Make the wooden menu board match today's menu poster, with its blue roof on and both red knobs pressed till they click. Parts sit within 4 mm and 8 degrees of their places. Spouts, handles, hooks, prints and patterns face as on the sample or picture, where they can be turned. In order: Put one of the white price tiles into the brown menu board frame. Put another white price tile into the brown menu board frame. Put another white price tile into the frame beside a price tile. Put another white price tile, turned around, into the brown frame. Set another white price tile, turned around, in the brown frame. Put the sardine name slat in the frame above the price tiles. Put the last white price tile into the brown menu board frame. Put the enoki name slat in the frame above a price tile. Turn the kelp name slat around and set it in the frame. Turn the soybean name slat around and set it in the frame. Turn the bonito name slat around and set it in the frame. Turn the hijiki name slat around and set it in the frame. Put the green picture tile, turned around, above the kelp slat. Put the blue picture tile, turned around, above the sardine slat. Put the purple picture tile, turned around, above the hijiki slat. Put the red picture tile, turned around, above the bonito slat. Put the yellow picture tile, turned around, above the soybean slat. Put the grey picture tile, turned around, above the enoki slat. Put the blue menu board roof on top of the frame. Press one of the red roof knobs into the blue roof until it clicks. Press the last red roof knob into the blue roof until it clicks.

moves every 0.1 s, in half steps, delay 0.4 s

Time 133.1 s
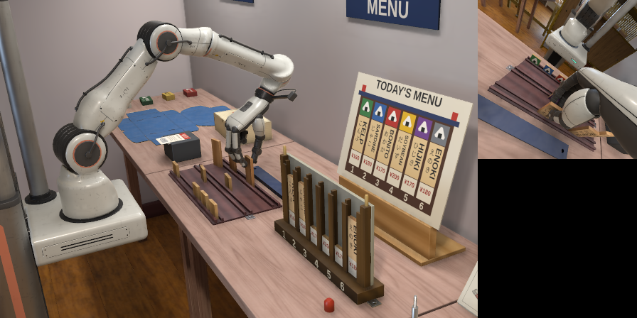C521 R498659668501600500409501459011t522550677i534584678m509581678r486557593l469556585e444557635

R499442477500484500500t501512496i499498498m500494497r500501497l501500497
R498440462500474500500t502518495i499496498m500492497r500500496l501501496
R499448453500468500500i498493497m499492497r500500496
R499458449499464502500r500500496l501501496
R500464447497462501500r500500496
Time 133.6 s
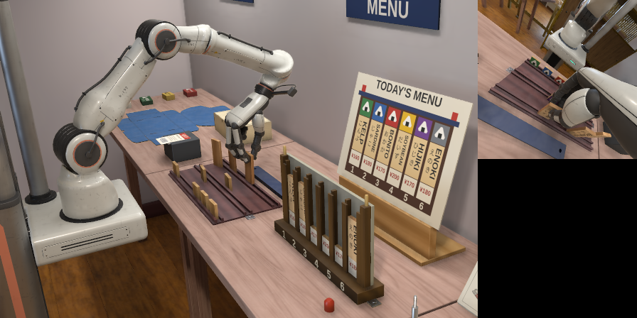C521 R498654668501600500410501457007t521550677i534578679m509579678r486557593l469556585e443556634

R500464447497462501500t501515495r500501496l500501497
R500462447497464501500r499501496l500501497
R501462445497464501500
R500462447497462501500r500501496l500501497
R500464447498462499500
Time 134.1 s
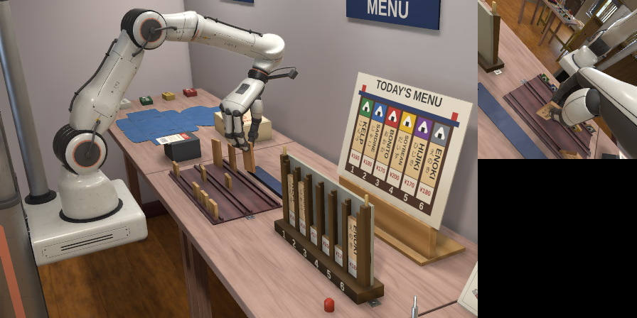C521 R499641656501600501426501432005t522553677i533580678m509578678r486557587l470557578e435547629

R500462447498464499500r500502497l500501497
R500462447497464501500
R500462447497462501500
R500462447498462499500r499502499
R498462446498464499500
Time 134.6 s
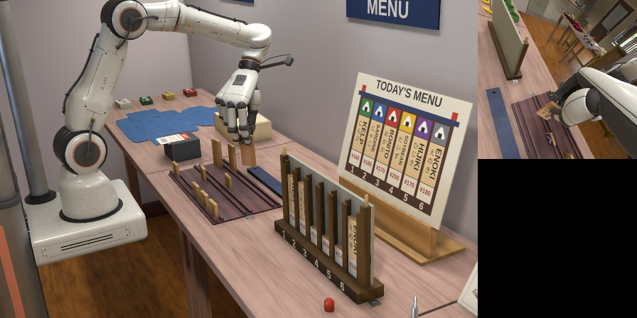C521 R499630641500600502457501410005t522553677i533580678m509578678r486559581l469559574e422537620

R499462444497464498500
R502464446498462499500
R503466449498462499500
R504468447498464499500
R507470447498464499500
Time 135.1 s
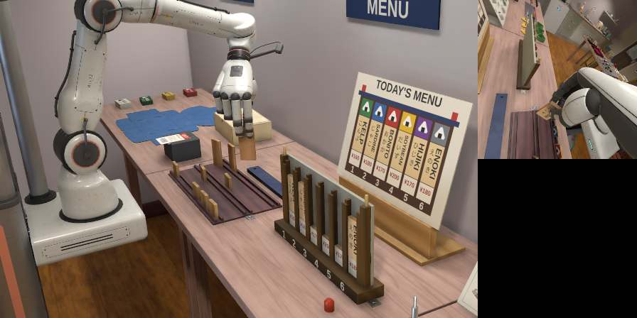C521 R499621628500600501487501401005t522553677i533580678m509578678r486561579l469560572e410532612

R509472448498464499500
R510474449498464499500
R512476450499464497500
R515480449499464497500
R518482448499462497500
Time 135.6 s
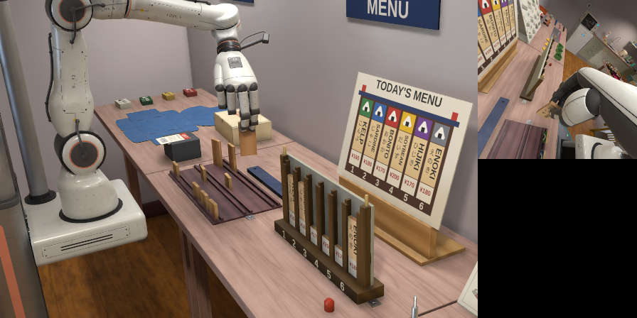C521 R500612614499600500522500402005t522553677i533580678m509578678r486561579l469560572e396529603

R518482448499462497500
R519484449499464497500
R522488448499464497500
R527490448499464497500
R528490447499464497500
